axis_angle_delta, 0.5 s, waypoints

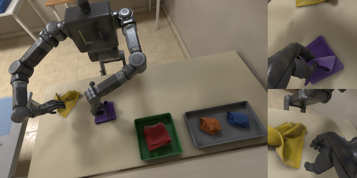R 415 -341 107, -6 5 -100, -66 75 8, 46, tips 15 16 124, 21 77 125, 4 78 125, -13 78 122, -28 80 109. L 457 -35 80, -5 44 -90, -10 89 44, 0, tips 18 -44 122, 23 -60 126, 4 -59 125, -12 -53 122, -28 -55 110. Base. Camera 824 210 910, -50 -2 -87, 14 99 -10

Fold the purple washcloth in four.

right position: 0.0 0.0 0.0; gripper: 4.7; thumb: 0.0 0.1 0.0; index: 0.0 -0.1 0.0; middle: 0.0 0.0 0.0; ring: 0.0 0.0 0.0; little: 0.0 0.0 0.0
left position: 0.3 -3.2 -4.0; rotation: 1.00 0.03 -0.01 5.8; gripper: 0.0; thumb: 0.1 -2.3 -1.2; index: -0.3 1.8 -0.7; middle: 0.0 0.7 -0.3; ring: 0.0 0.0 0.0; little: 0.0 0.0 0.0
base: 0.0 0.0 0.0
